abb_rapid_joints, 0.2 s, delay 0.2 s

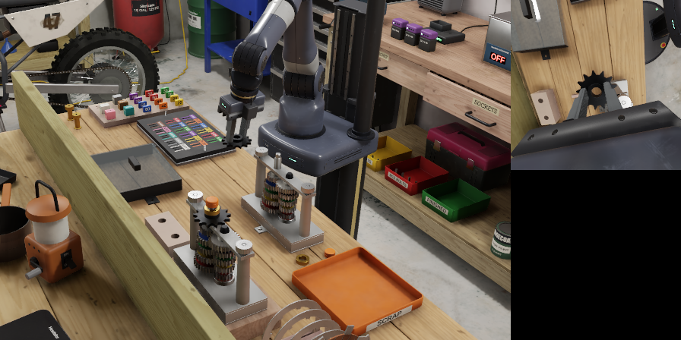R joints -28 30 75 -10 82 123, 475 173 207, -1 -21 -98, -100 6 0, 31. Torso joints 514. Base. Camera 1464 1341 959, -59 -65 -49, -75 66 3
MoveAbsJ [-27.6,29.6,75.3,-10.4,81.5,122.9], vmax, fine, tool0;
g_MoveTo 31.5;
Set_torso [514.4];
Set_base [0.0,0.0,0.0];

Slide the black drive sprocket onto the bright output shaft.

MoveAbsJ [-38.1,33.1,65.3,-8.8,89.7,131.9], vmax, fine, tool0;
g_MoveTo 1.3;
